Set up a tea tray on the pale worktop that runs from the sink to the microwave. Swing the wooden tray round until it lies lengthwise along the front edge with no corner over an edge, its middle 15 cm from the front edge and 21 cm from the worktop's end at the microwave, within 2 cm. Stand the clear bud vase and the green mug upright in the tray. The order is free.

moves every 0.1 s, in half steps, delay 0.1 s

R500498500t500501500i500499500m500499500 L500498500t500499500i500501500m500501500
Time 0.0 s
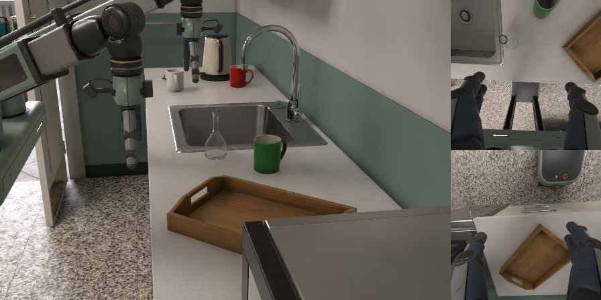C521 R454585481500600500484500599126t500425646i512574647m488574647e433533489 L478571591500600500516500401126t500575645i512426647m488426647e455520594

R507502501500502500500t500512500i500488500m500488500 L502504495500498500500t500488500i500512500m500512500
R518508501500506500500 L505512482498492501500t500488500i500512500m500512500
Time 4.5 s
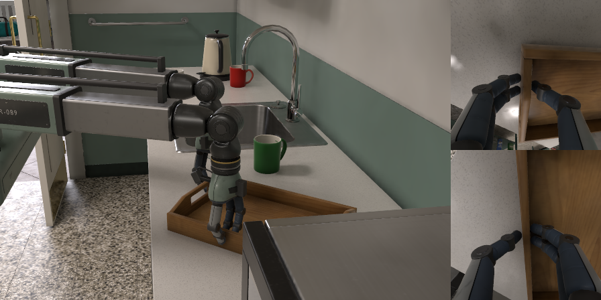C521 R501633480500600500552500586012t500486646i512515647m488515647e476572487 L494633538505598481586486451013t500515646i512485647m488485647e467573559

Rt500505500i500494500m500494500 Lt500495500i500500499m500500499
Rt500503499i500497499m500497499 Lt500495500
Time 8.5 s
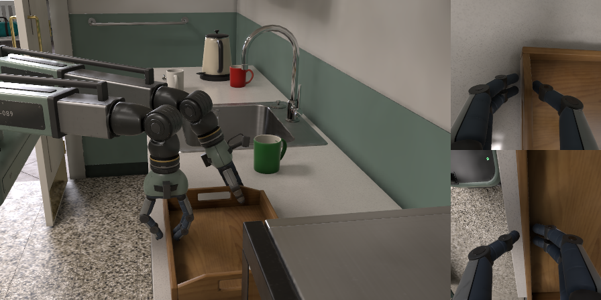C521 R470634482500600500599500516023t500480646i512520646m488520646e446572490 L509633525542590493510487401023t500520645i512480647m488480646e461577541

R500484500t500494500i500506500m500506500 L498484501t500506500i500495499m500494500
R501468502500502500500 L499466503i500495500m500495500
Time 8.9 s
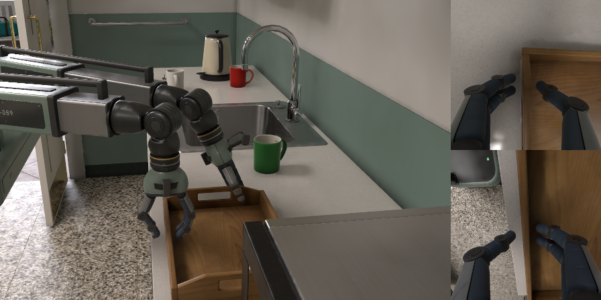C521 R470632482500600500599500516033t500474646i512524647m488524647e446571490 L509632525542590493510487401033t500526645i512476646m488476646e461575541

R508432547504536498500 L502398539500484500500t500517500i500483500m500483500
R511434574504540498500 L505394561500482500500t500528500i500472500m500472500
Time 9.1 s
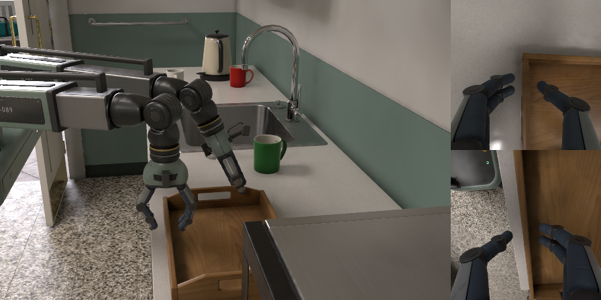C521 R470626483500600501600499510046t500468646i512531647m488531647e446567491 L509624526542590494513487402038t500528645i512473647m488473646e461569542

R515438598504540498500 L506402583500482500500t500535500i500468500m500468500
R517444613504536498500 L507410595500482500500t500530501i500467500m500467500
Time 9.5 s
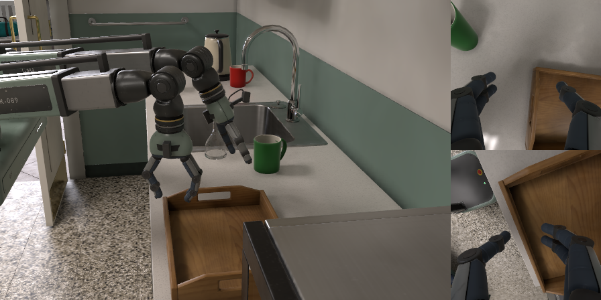C521 R473616498502600502599499486050t500466646i512533647m488533647e447558502 L510607539543590498523487404111t500565647i512437648m488437648e461555550

R520460624504524498500 L510448620500480500500t500505498
R520462624504522498500 L509458623500480500500t500502499
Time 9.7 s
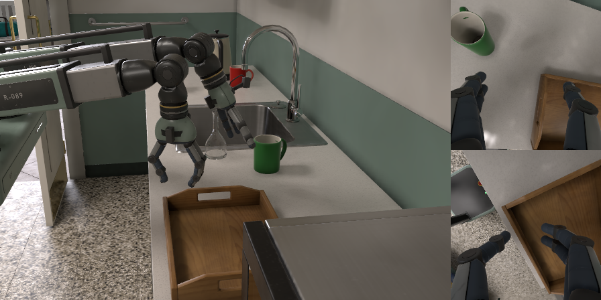C521 R474612509503600503597498477050t500466646i512533647m488533647e448555510 L511601549543590501529487405126t500573646i512427647m488426647e462550557

R521464626504522498500 L509468628502480499500
R521466626504520498500 L509474629502482499500
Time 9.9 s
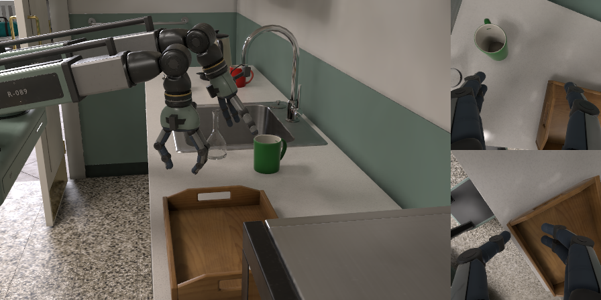C521 R476608520503600504596498471050t500466646i512533647m488533647e450552519 L512597559543590503534487407126t500575646i512427647m488426647e462546565

R521468626504520498500 L509482629502484499500
R521468626504518498500 L509486629500484500500
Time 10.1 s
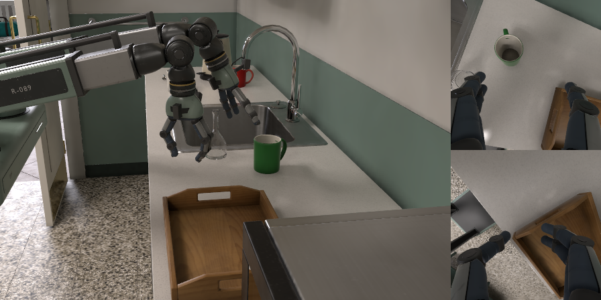C521 R478606528504600504594498466050t500466646i512533647m488533647e451550527 L512595568543590505539487409126t500575645i512427647m488426647e463545573

R521470626504518498500 L509492629500484500500
R522470628502516499500 L509496629500484500500
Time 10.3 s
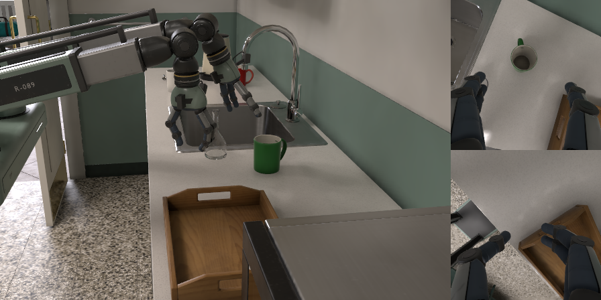C521 R480603539505600505592498460050t500466646i512533647m488533647e453548536 L513594579543590507543487411126t500575645i512427647m488426647e464544582

R522472628502518499500 L509498629500484500500
R520472629504518498500 L510498631500482500500
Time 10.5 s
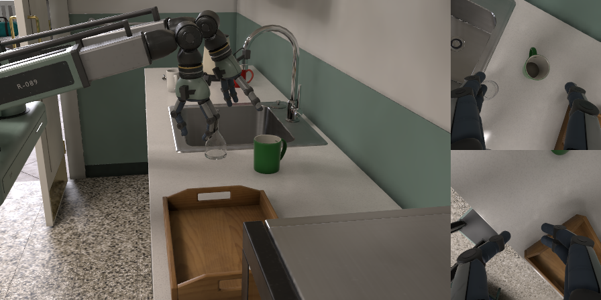C521 R482601550505600505589498455050t500466646i512533647m488533647e455545545 L514593591542590509547487413126t500575645i512427647m488426647e464543591

R519474627504520498500 L510498631500482500500
R519476627504520498500 L510498631502482499500
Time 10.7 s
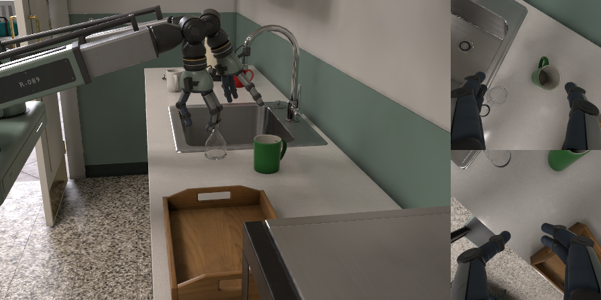C521 R484598565506600505586498449050t500466646i512533647m488533647e457543555 L515593605541590512553487416126t500575645i512427647m488426647e466543599

R522478628504524498500 L509498629502482499500
R522480628504526498500 L509498629503482501500
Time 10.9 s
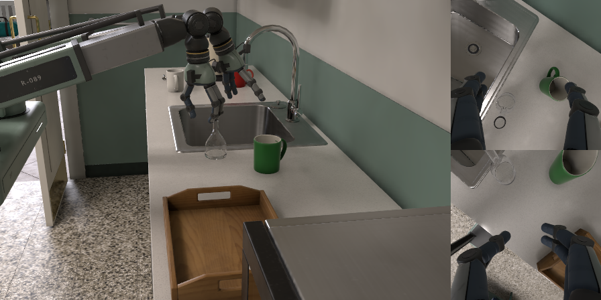C521 R486596576507600506583498444050t500466646i512533647m488533647e459541564 L516593617541590514557487419126t500575645i512427647m488426647e467543608

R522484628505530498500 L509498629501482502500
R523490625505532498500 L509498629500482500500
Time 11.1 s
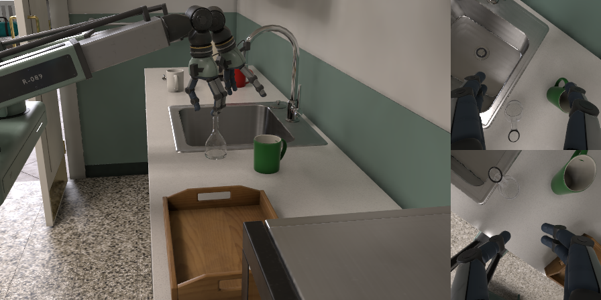C521 R488594587507600506578498438050t500466646i512533647m488533647e461540574 L517593628540590516561487422126t500575645i512427647m488426647e468543616

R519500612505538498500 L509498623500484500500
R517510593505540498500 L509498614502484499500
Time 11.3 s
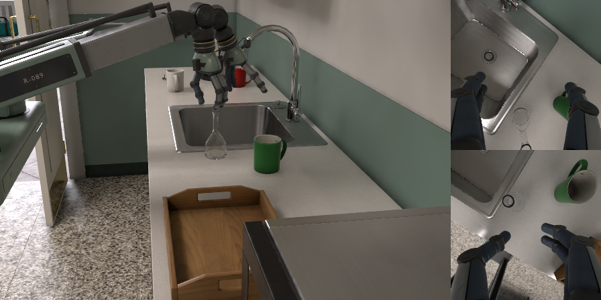C521 R490593598509599507572498430050t500466646i512533647m488533647e463539583 L518593640538590518566487426126t500575645i512427647m488426647e470543625

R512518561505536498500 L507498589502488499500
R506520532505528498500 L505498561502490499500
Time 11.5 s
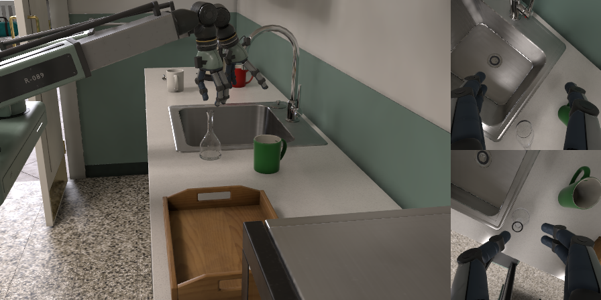C521 R492594608510599507563499422050t500466646i512533647m488533647e465539591 L519593650538590520569487429126t500575645i512427647m488426647e472543633

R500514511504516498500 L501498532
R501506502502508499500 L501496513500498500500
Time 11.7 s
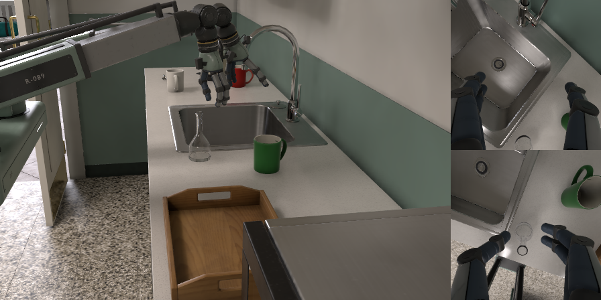C521 R493596611511599507555500416050t500466646i512533647m488533647e465541594 L519593657537590522571487431126t500575645i512427647m488426647e473543638

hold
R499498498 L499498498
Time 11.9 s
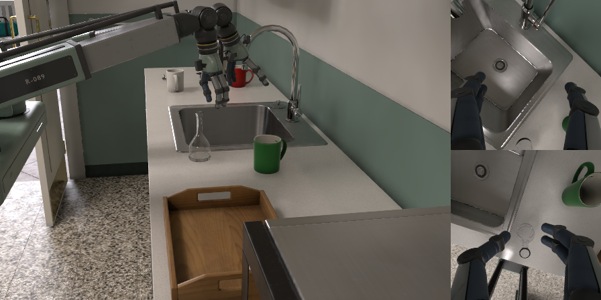C521 R493597612512599507553500415050t500466646i512533647m488533647e464542595 L519593659537590522572487432126t500575645i512427647m488426647e473543639

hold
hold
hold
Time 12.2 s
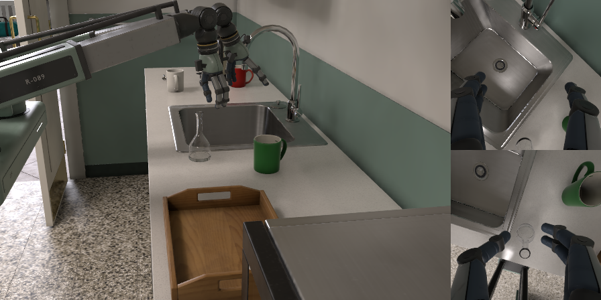C521 R493597612512599507552500415050t500466646i512533647m488533647e465542595 L519593659537590522572487432126t500575645i512427647m488426647e473543640

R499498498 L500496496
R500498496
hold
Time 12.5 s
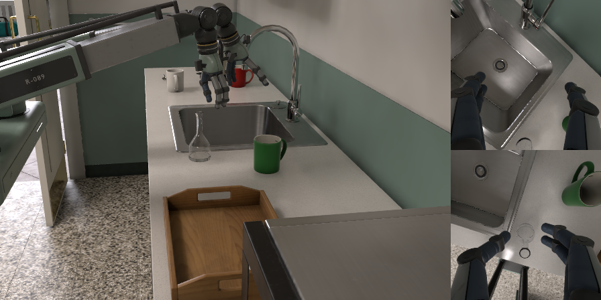C521 R493597612512599507552500415050t500466646i512533647m488533647e465542595 L519593659537590522572487432126t500575645i512427647m488426647e473543639

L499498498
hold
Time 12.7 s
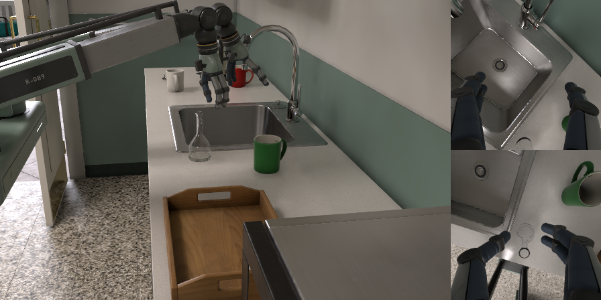C521 R493597611512599507552500415050t500466646i512533647m488533647e465542594 L519593658537590522572487432126t500575645i512427647m488426647e473543639

hold
R489496494
R475496487
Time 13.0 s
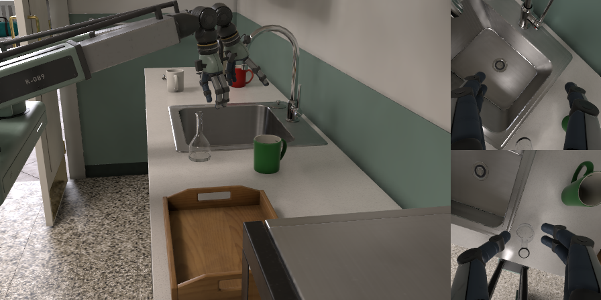C521 R493597611512599507552500415050t500466646i512533647m488533647e465542594 L519593658537590522572487432126t500575645i512427647m488426647e473543639

R451492478
R437494471t500505500i500495500m500495500
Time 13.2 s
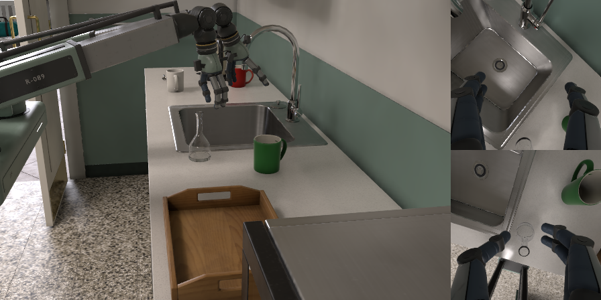C521 R491597611512599507552500415050t500466646i512533647m488533647e463542593 L520593658537590522572487432126t500575645i512427647m488426647e473543639

R439510472
R456532480t500505500i500495500m500495500
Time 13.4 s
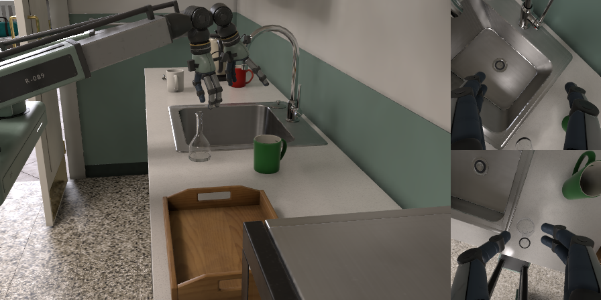C521 R486596608512599507552500415049t500467646i512532647m488532647e458542591 L520593658537590522572487432126t500575645i512427647m488426647e473543639

R478548490t500502500i500499500m500499500
R495550498t500505499i500496499m500496499
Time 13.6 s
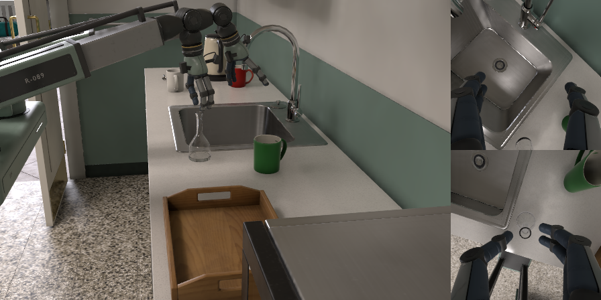C521 R481598606512599507552500415042t500470646i512529647m488529647e453544589 L519593658537590522572487432126t500575645i512427647m488426647e473543639

R500546500t500505500i500495500m500495500
R503536501t500505500
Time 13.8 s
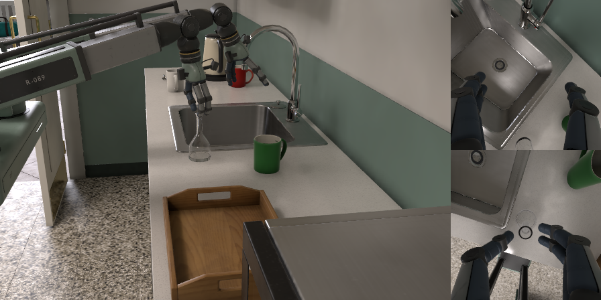C521 R480603606512599507552500415039t500472645i512528646m488528646e452548588 L519593658537590522572487432126t500575645i512427647m488426647e473543639

R500522500t500503500i500496500m500496500
Rt500503500i500498500m500498500
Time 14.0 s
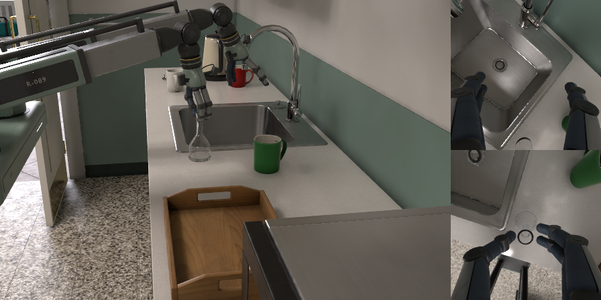C521 R481607606512599507552500415032t500476645i512524646m488524646e453551588 L519593658537590522572487432126t500575645i512427647m488426647e473543639

Rt500506498i500496499m500496499
Rt500502500i500499500m500499500
